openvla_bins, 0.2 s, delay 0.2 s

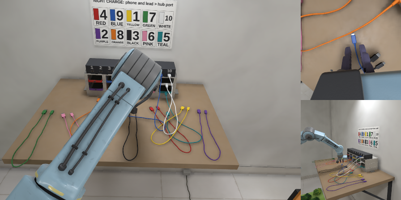R -167 27 940, -46 59 66, 47 -48 75, 19. Camera 609, 5 -83 -56

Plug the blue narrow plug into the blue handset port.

125 133 133 128 128 128 68
